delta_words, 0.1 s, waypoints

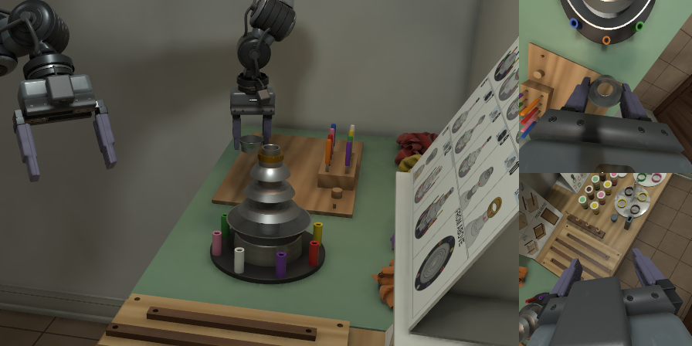R -248 364 870, 31 77 -56, -88 0 -48, 94. L -5 538 1433, 0 100 0, -100 0 -8, 54. Camera 1561, 1 39 92, 100 -2 0

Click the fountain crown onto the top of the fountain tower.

R right 0 tipaway 0 L right 20 up 70 near 90 tipaway 0 close 10
